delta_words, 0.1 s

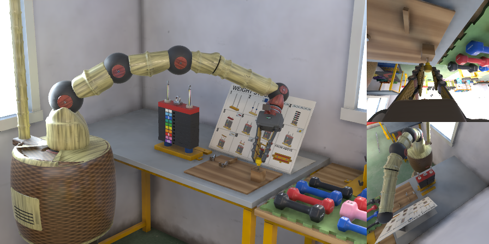R 289 739 1905, -31 71 -63, 90 0 -44, 22. Base. Camera 1562, 0 30 95, 100 -1 0

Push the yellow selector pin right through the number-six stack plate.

R right 1 up 5 near 1 tipaway 0 close 22 B500500500
